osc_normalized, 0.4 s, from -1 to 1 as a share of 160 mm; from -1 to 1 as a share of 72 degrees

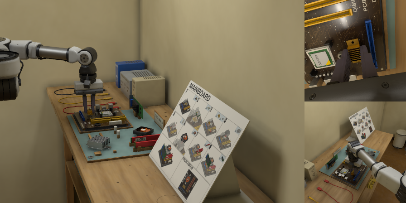R 576 200 55, 0 0 -100, -100 0 0, 19. Camera 227 -1751 728, 29 91 -31, 95 -30 0

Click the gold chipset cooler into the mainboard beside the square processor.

[0.002, 0.002, -0.004, 0.000, 0.000, 0.000, 1.00]
